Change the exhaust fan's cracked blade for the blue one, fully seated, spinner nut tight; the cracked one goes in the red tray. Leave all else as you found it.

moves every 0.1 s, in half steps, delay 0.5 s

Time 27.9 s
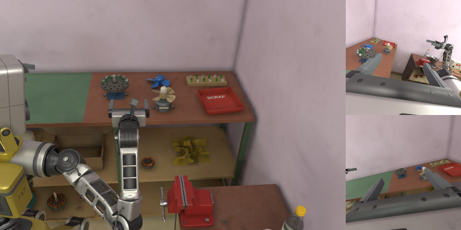C537 R469672496489507599599501511110e474732409 L359678549600507506507491401110e268735532

hold
R500496500 L500496500
R500486500e500486500 L500486500e500486500
R500472500e498472500 L500472500e500472500
R500460500e500460500 L500460500e500460500
R500450500e504452502 L500450500e502452504
R500450500e504452502 L500450500e502452504
R500458500e502458500 L500458500e500458500
R500460500e500462500 L500462500e500460500
R500460500e500460500 L500460500e500460500
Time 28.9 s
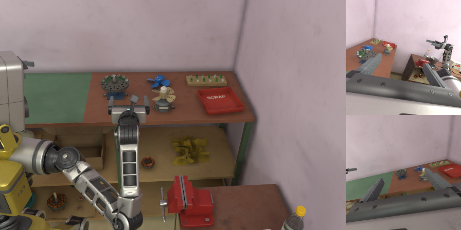C537 R469667496489507599599501511110e474729409 L359673549600507506507491401110e268732532

R500460500e500460500 L500460500e500460500
R500462500e500462500 L500460500e500462500
R500462500e500464500 L500462500e500462500
R500462500e500462500 L500462500e500462500
R500464500e498464500 L500464500e500464498
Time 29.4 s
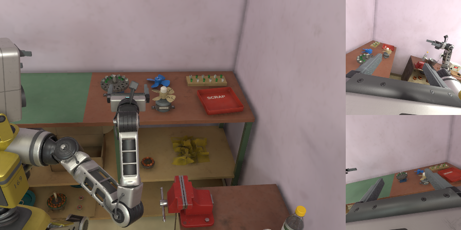C537 R469655496489507599599501511110e475717409 L359661549600507506507491401110e268720533

R500462500e498462498 L500462500e498462498
R500466500e496466496 L500468500e498466496
R500478500e494476496 L500478500e496476494
hold
hold
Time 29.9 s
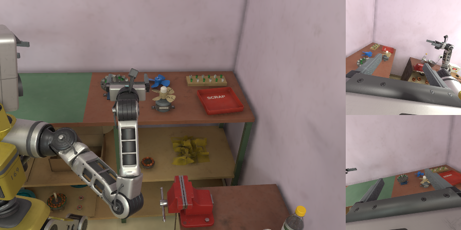C537 R469644496489507599599501511110e475706409 L359650549600507506507491401110e268709533

hold
hold
hold
B500500499
B500500495
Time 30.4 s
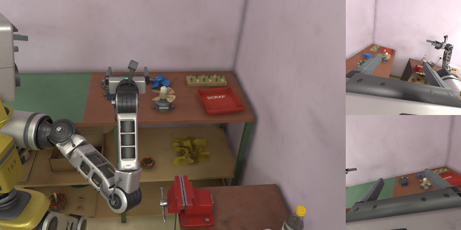C537 R469639496489507599599501511110e474699409 L359645549600507506507491401110e268702532

B500500486
B500500477
B500500467
R500500498 B500500459
L502500500 B500500451
B500500444
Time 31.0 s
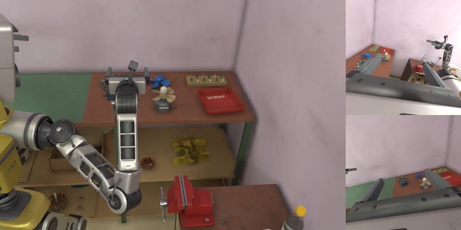C537 R469638495490507599600501510110e474699408 L360645549600507505506491401110e268702533

B500500437
B500500432
R500498498 B500500427
B500500423
B500500421
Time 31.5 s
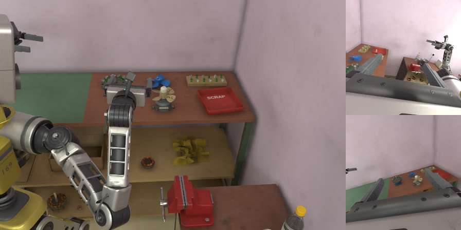C537 R474638478505507600600501495110e467699394 L374645548599507490491491401110e280702544

B500500420
B500500419
B500500420
L500498498 B500500422
B500500425
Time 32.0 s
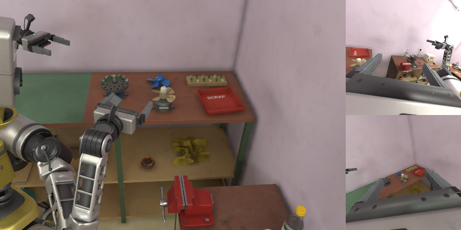C537 R477638447532507595595501468110e448699368 L400645541593507464464491407110e307702563

L500500500 B500500429
B500500434
B500500440
B500500447
B500500454
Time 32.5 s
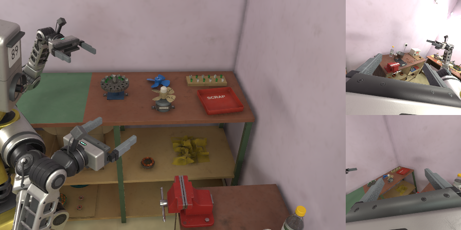C537 R470638413559507581581501441110e419699347 L425644526578507438438491422110e343701574

R502500502 B500500462
B500500471
L498500502 B500500481
B500500490
R500500502 B503500497
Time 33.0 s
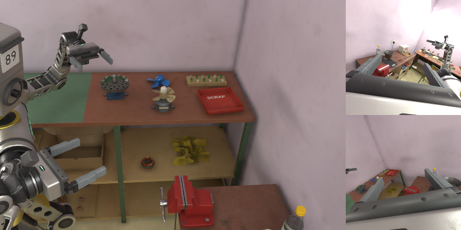C537 R458638389576507565565501424110e391699336 L440644510561507421422491438110e373701576

B510500500
B521500501
B533500501
B544500501
B552500501
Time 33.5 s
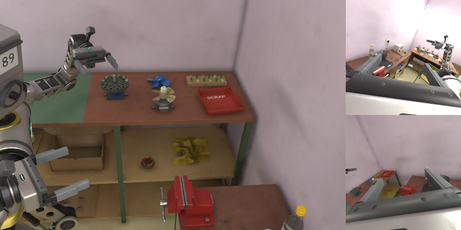C537 R453638382581507559559501419110e380699334 L444644503555507417417491445110e384702574

B558500501
B562500501
B565500501
B566500501
B564500501
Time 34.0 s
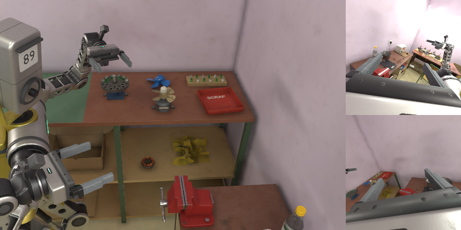C537 R468638388580507559559501419110e393699339 L459644509555507417417491444110e397702579

B560500501
B554500501
B547500501
B538500501
B528500500
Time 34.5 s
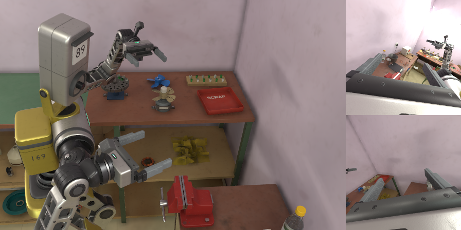C537 R501638401580507559559501420110e425699351 L491644523555507417418491444110e428701591

B517500500
B507500501
B501500509
B499500522
R502500502 L500500502 B499500537
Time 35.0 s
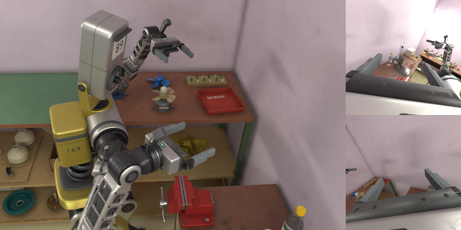C537 R526638411580507560560501420110e452699361 L516645532556507417418491444110e454702602

L500500504 B500500549
B501500559
B501500567
B500500572
B500500573
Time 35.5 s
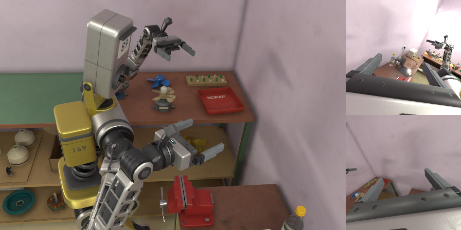C537 R531638416577507563563501423110e459699364 L516644537559507420420491440110e454702604

R500500500 L498500500 B500500570
B500500564
B500500556
B500500546
L502500500 B500500533
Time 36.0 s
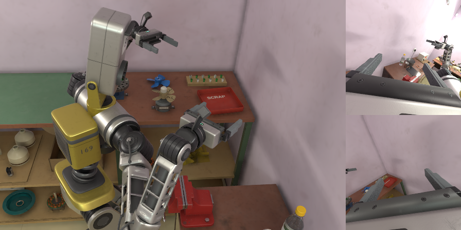C537 R544638441560507580580501440110e486699372 L500644555577507436437491423110e426702605

R500500498 B500500518
L502500498
R500500496
L502500498
hold
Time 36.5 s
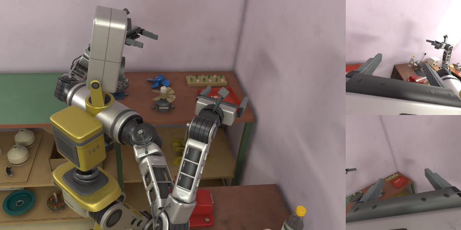C537 R550638464542507590590501457110e509699386 L484644566588507453454491412110e398702599

hold
L528504507506504504460
L560506513514508508460
L586510520518512510460
L597512524522514513478
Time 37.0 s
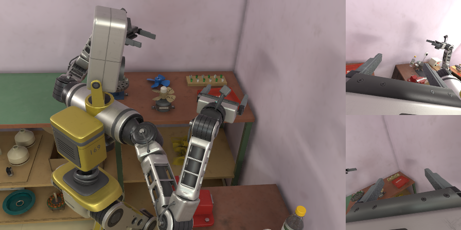C537 R551638467540507592592501460110e512699388 L482644567589507456457491410110e394702598

L601516527524516515500
L599520526526516517500
L589526526528516517500
L577528526530518517500
L565532526530518517500
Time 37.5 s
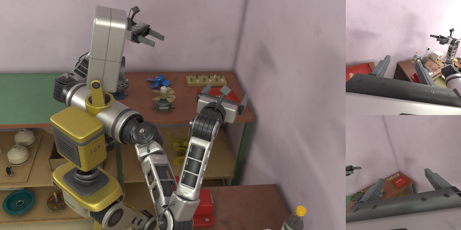C537 R551638467540507591592501460110e512699388 L495646570585517451450497413056e405697599

L553534525530518517500
L539538525528516517500
L527540523528516517500
L515544520530518519500
L504548518530518519500
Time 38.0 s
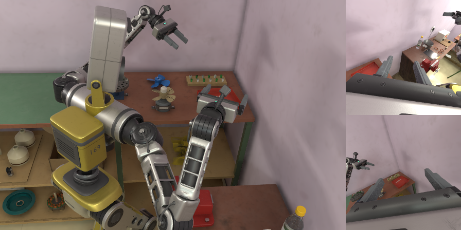C537 R551638467540507591592501460110e512699388 L520652577571543445436509424056e429682595

L494550518528518517500
L484552520528518517500
L474554517528518517500
L466556515530518517500
L458558515530518519500
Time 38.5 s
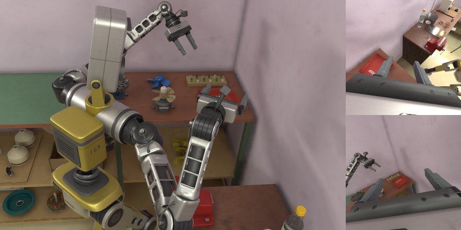C537 R551638467540507591592501460110e512699388 L528662583555566448423515438056e443666585

L454558515528518519500
L452558515528518517500e463514529
L452558515528518517500e459504527
L452558515528518519500e459494521
L452556515528518519500e462490519
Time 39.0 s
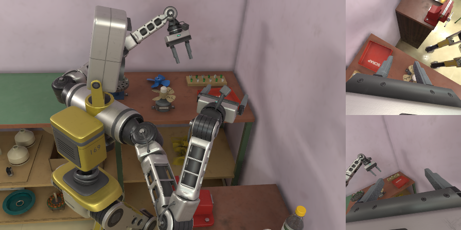C537 R551638467540507592592501460110e512699388 L521678588533587462410516459056e446665583

L452556515528520517500e466488517
L456556515526518517500
L468558511518512512500
L482554506510506506500
L492534504
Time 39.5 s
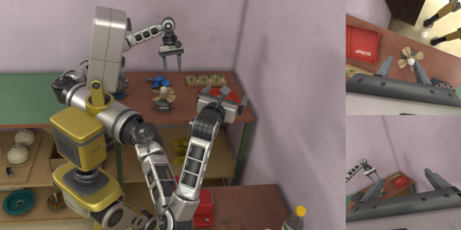C537 R551638467540507592592501460110e512699388 L508694592512598484403508478056e436668590

L498510502502502502500
hold
L500500498500500500500
hold
hold
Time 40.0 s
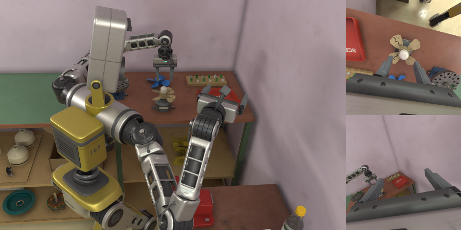C537 R551638467540507592592501460110e512699388 L499709595500600500400500491056e429669594

L500528500
L500556500
L500566500498500500500
L500556500
L500532500
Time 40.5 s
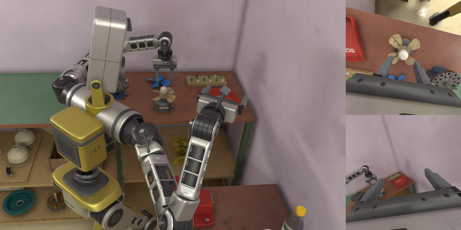C537 R551638467540507592592501460110e512699388 L499710595500600500400500491056e429670594

L500510500500500500460
L500500500500500500460
L500500500500500500460
L500500500500500498490
L500500500500500498490
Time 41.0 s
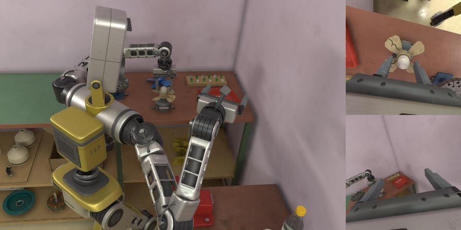C537 R551638467540507592592501460110e512699388 L499723594500600499400500491056e428676595

L500500500500500500490
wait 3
L500500500500456500500
L500500500500412500500
L500500500500396500500
L500500500500396500500
L500500500500394500500
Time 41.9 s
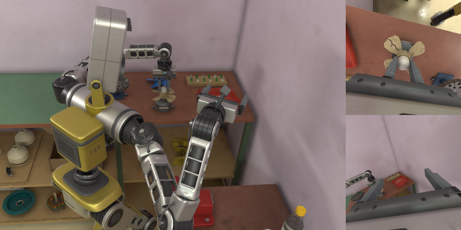C537 R551638467540507592592501460110e512699388 L499723594500600499400500491031e427677596

L500500500500394502500
L498500500500394502500
L498500500500394502500
L498500498500394500500
L498500498498394500500
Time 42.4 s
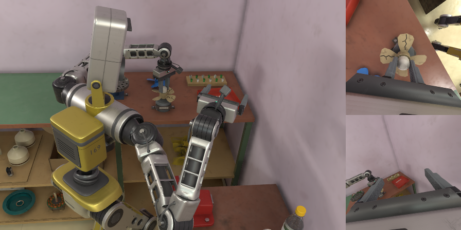C537 R551638467540507592592501460110e512699388 L499723595501600500437500422031e427677596

L498500498498396502500
L498500498498396502500
L498500496498394500500
L500500496498394500500
L500500496498396500500e498492500
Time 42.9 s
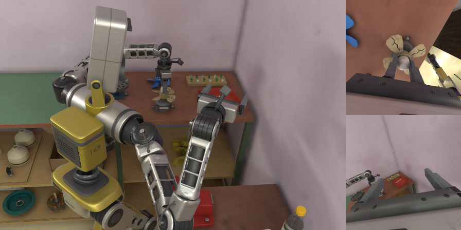C537 R551638467540507592592501460110e512699388 L499723595501600500531500405031e427676596

L500500496498396500500
L500500496498394500500
L500500496498394500500
L502498496498394500500
L502496496498394500500
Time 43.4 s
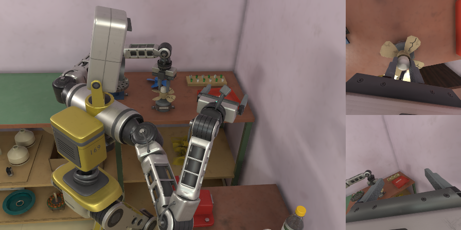C537 R551638467540507592592501460110e512699388 L499723595500600500596500473031e427676596

L502496496498396500500
L502494496498402500500
L502494496498438500500
hold
hold
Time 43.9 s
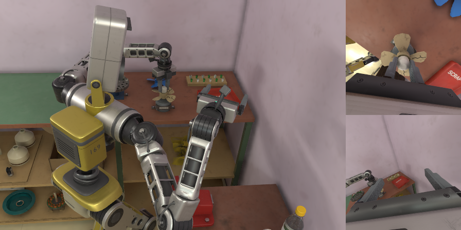C537 R551638467540507592592501460110e512699388 L499723595500600500575500566031e427674595

hold
L502494498498500498521
L502494498498508498500
L502496498500544500500
L502500500500582500500
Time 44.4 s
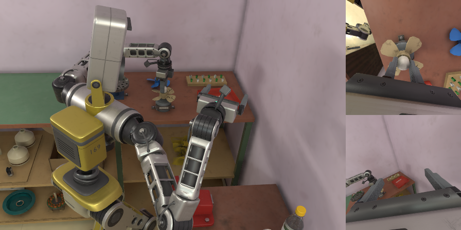C537 R551638467540507592592501460110e512699388 L499723595500600500528500596031e427674595

L500502500500600500500
L498502500500604500500
L500500500500604500500
L500500500500604500500
L500500500500604500500
L500500500500604500500
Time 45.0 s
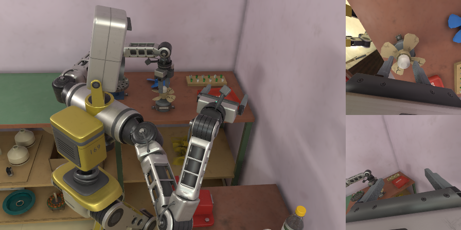C537 R551638467540507592592501460110e512699388 L499722594500600500556500583052e427674595

L500500500500604498500
L500502500500602498500
L500502500502602500500
L500500500502604500500
L500500500500604500500
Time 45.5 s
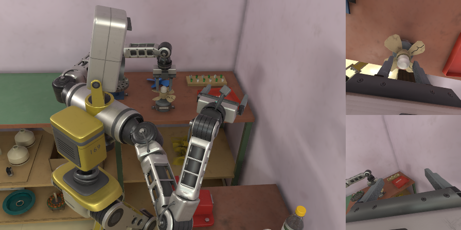C537 R551638467540507592592501460110e512699388 L499722595500600499600500500052e427675595

L500500502500604500500
L500500500500604500500
L500500500500604500500
L500502500500604500500
L500502500500604500500
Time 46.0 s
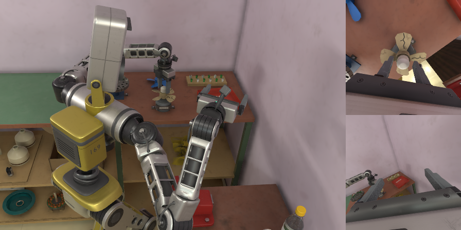C537 R551638467540507592592501460110e512699388 L499723594500600500557500418052e427676596

L500500500500604500500
L500500500500604500500
L500500500500602500500
L500500500500602500500
L500500500500604500500
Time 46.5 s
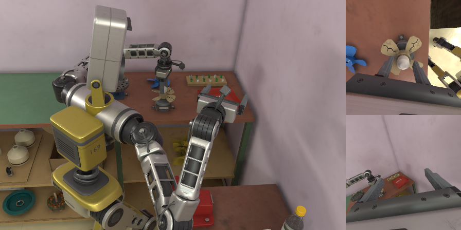C537 R551638467540507592592501460110e512699388 L499723595500600500464500407052e427677596

L500500500500604500500
L500500500500604500500
L500500500500604500500
L500500500500604500500
L500500500500596500460
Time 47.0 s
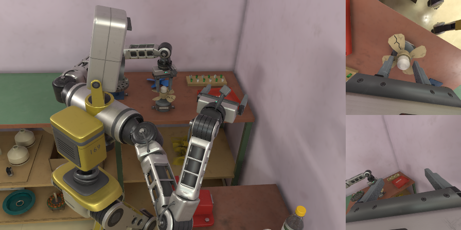C537 R551638467540507592592501460110e512699388 L499723595500600500403500477052e427677596

L500500500500560500460
L500500502500522500460
L502500500498504500490
L502500500498500500490
L502500500500500500490
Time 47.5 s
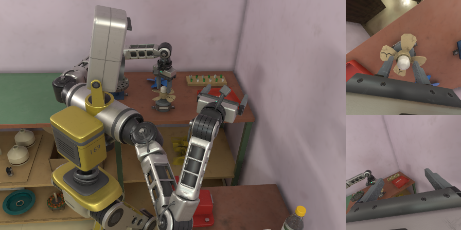C537 R551638467540507592592501460110e512699388 L499723595500600500426500568052e427678596

hold
hold
hold
L502500500500456498500
L502500500500412498500
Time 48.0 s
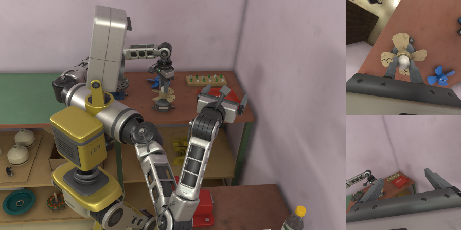C537 R551638467540507592592501460110e512699388 L499723595500600500448500585031e428678596

L502500500500396500500
L502500500500396500500e496494500
L502500500500396500500
L500500500500396500500
L500500500500396500500
L500500500500396500500
L500500500500398500500
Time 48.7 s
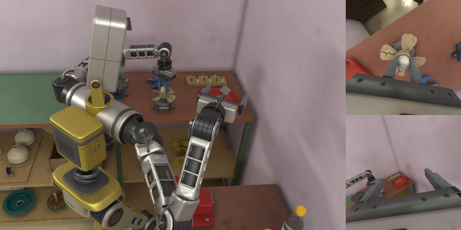C537 R551638467540507592592501460110e512699388 L499723595500600500412500548031e428678596

L500500500500398500500
L500500500500396500500
L500500500500396500500
L500500500500396500500
L500500500498396500500
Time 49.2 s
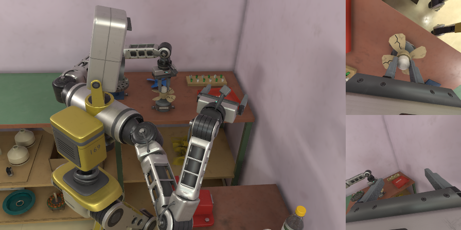C537 R551638467540507592592501460110e512699388 L499723595500600500411500455031e427677596

L500500500498396500500
L500500500498396500500e498494500
L500500500498396500500
L500500500498396500500
L500500500498396500500
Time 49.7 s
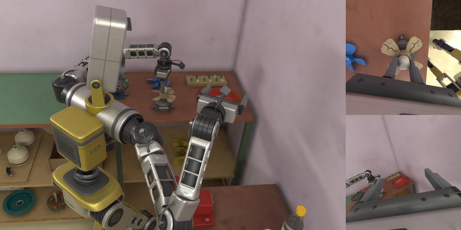C537 R551638467540507592592501460110e512699388 L499723595500600500486500401031e427677596

L500500500498396500500
L500500500500396500500
L500500500500396500500
L500500500500396500500
L500500500500396500500
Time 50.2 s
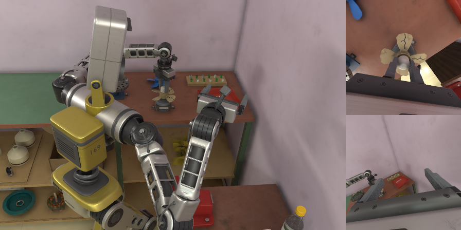C537 R551638467540507592592501460110e512699388 L499723595500600500567500426031e427676596

L500500500500396500500
L500498500500396500500e498490500
L502496500500396500500
L502496500498404500500
L502496500498440500500
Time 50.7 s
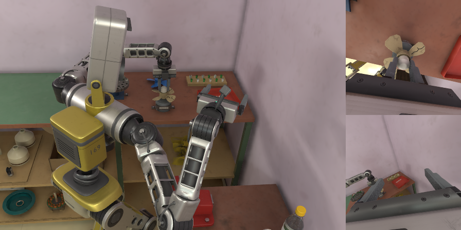C537 R551638467540507592592501460110e512699388 L499723595500600500597500524031e427675596

L502496500500478500500
hold
hold
L502496500500500500522
L502496500500508500500
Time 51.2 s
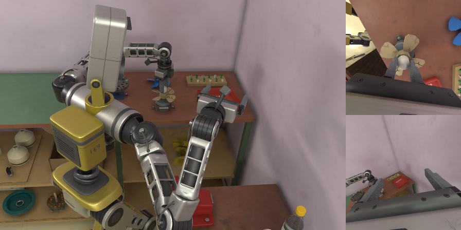C537 R551638467540507592592501460110e512699388 L499723595500600500537500593031e427674595

L500496500500544500500
L500500500500582500500
L500502500500600500500
L500502500500604500500
L500500500500604500500
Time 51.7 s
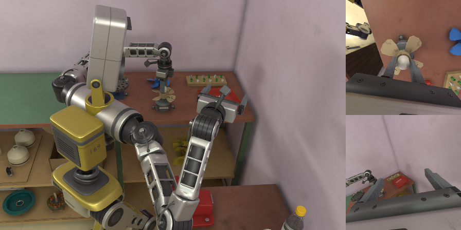C537 R551638467540507592592501460110e512699388 L499722595500600500528500596050e427674595

L498500500500604500500
L500500500500604500500
L500502500500604500500
L500500500500604500500
L500500500500604500500
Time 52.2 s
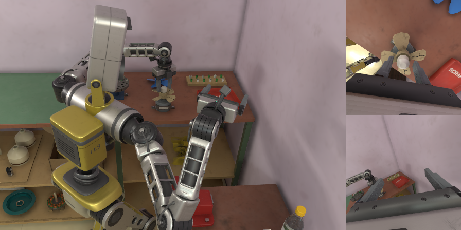C537 R551638467540507592592501460110e512699388 L499722595500600500588500547053e427674595

L500500500500602500500
L500502500500602498500
L500502500500604498500
L500500500500604500500
L500500500500604500500
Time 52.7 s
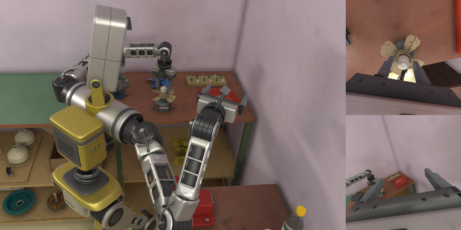C537 R551638467540507592592501460110e512699388 L499722595500600500592500462053e427675596

L500500500500604500500
L500500500500604500500
L500500500500604498500
L500502500500604498500
L500502500500602500500
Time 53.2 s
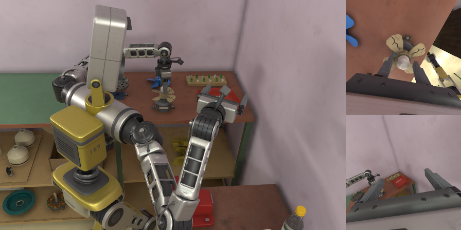C537 R551638467540507592592501460110e512699388 L499722595500600500512500401053e427676596

L500500500500602500500
L500500500500604500500
L500500500500604500500
L500500500500604500500
L500500500500604498500
